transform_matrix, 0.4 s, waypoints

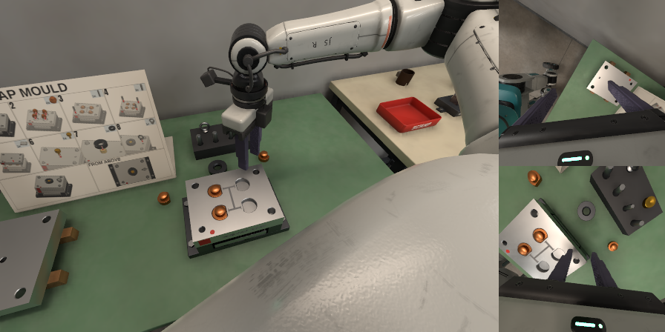R 435 -248 119, -1 0 -100, 43 -90 -1, 47. L 370 330 271, 0 0 -100, 93 36 0, 128. Base. Head -34 50. Camera 133 -43 526, 53 -36 -77, -56 -83 0
right matrix: 0.903 0.429 -0.007 0.435 0.429 -0.903 0.003 -0.248 -0.005 -0.005 -1.000 0.119; gripper: 0.047
left matrix: -0.363 0.932 0.004 0.370 0.932 0.363 -0.001 0.330 -0.003 0.004 -1.000 0.271; gripper: 0.128
base: 0.000 0.000 0.000
head: -0.598 0.880

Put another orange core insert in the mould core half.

right matrix: 0.903 0.429 -0.002 0.491 0.429 -0.903 -0.001 -0.343 -0.003 0.000 -1.000 0.084
left matrix: -0.363 0.932 0.004 0.370 0.932 0.363 -0.001 0.330 -0.002 0.003 -1.000 0.271
head: -0.596 0.880
